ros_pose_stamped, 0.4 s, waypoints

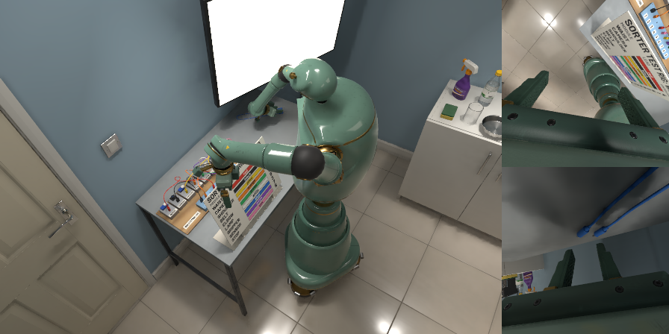R 206 -627 49, -60 -57 -57, 69 -73 0, 35. L 378 288 499, 0 0 -100, 0 -100 0, 110. Base. Camera 190 1005 1487, 9 -64 -77, -100 -3 -10
right_pose: {position: {x: 0.2055, y: -0.6266, z: 0.0487}, orientation: {x: 0.823, y: 0.329, z: -0.431, w: 0.172}}
right_gripper: {position: 0.0355}
left_pose: {position: {x: 0.3784, y: 0.2875, z: 0.4995}, orientation: {x: -1.000, y: 0.000, z: 0.001, w: 0.000}}
left_gripper: {position: 0.1100}
base: {forward: 0.0000, left: 0.0000, turn_left: 0.000}

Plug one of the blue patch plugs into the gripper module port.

right_pose: {position: {x: 0.1960, y: -0.6371, z: 0.0125}, orientation: {x: 0.823, y: 0.329, z: -0.430, w: 0.172}}
left_pose: {position: {x: 0.3783, y: 0.2875, z: 0.4996}, orientation: {x: -1.000, y: 0.000, z: 0.001, w: 0.000}}
